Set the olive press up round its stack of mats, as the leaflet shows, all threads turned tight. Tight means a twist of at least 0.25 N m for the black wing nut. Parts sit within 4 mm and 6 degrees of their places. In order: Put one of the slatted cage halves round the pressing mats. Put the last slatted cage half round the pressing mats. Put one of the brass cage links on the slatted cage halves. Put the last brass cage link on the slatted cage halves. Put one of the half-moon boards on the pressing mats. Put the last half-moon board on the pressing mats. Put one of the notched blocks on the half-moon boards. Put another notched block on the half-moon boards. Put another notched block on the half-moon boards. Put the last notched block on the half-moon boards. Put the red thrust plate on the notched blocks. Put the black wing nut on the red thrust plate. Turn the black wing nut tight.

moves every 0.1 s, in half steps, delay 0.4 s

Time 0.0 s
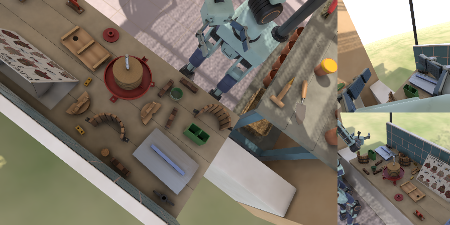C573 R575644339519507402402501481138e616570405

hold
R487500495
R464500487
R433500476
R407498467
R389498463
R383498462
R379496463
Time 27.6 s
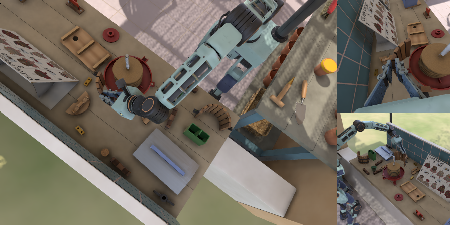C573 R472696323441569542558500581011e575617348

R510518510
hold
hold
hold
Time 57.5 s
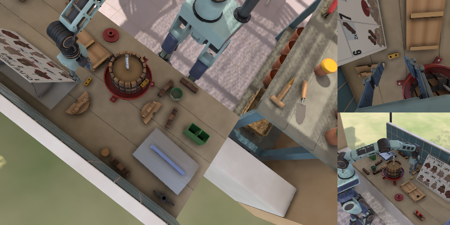C573 R439731354501600500550499587069e499628408

R500504498
R501522496
R501542494
R501558494500498500500
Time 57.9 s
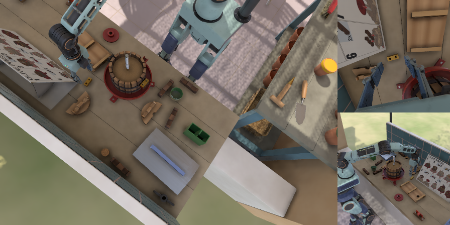C573 R439733354500600501550499587069e499629409

R500562498500496500500
R500556500
R500542500
R500522498
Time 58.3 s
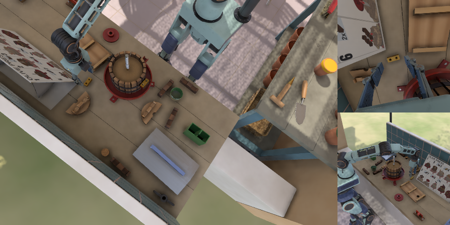C573 R440741353500600501549499587069e497634407

hold
hold
hold
R500500500500500500466
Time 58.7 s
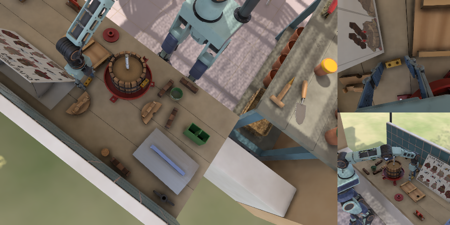C573 R440750352500600501548499588069e496640406

hold
hold
hold
hold
hold
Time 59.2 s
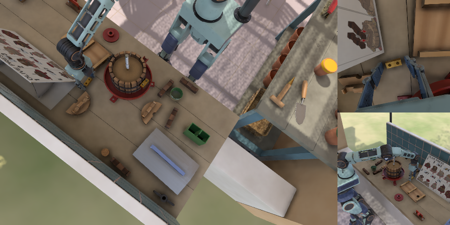C573 R440750352500600501548500588063e496640406

hold
hold
R500496500
R502478500
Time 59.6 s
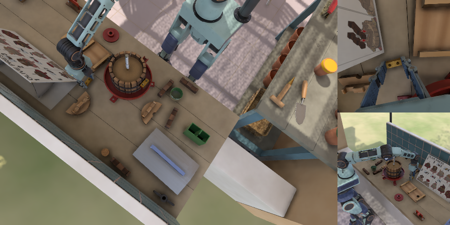C573 R440750352500600501548499588046e496640406

R504454503
R512428511500502500500
R523408517500506500500
R536398526500510500500
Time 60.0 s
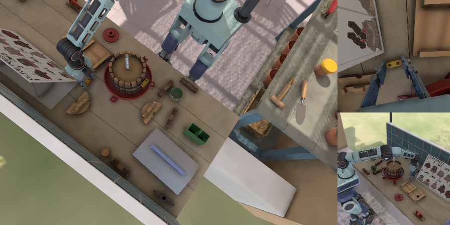C573 R440748352500600501548499588045e496639406

R545394531500514498500
R549396539500514498500
R553400541500514498500
R562414545
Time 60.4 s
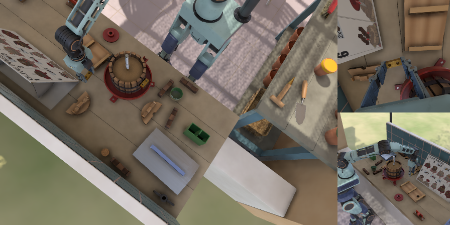C573 R444730356499600500552500585045e501622412

R570430547501504496500
R565460540e544450544
R553488529e527474536
R536512515e511490518
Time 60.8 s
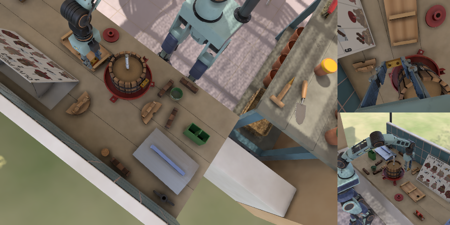C573 R454711363499600500559501580045e508607419

R520522502e500500502
R509518496e495504497
Re498502500
hold
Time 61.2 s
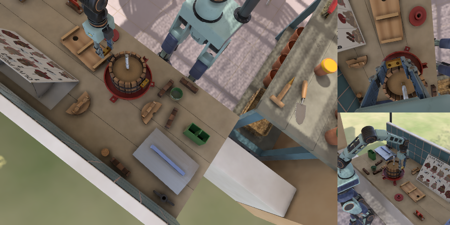C573 R468705371500600500560500580045e519594429

hold
hold
R502502500
R504504499500500502500
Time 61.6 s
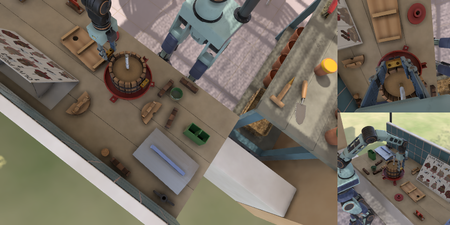C573 R469708371501600500560499580045e518595429

R504506499
R506506499
R506506499502500500500
R504504499
R502506500
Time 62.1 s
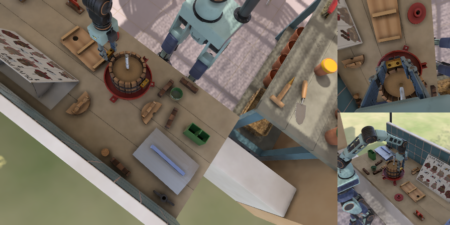C573 R470708370500600500560500580045e519595429

R500510500
R500512500
R500510500
R500510500
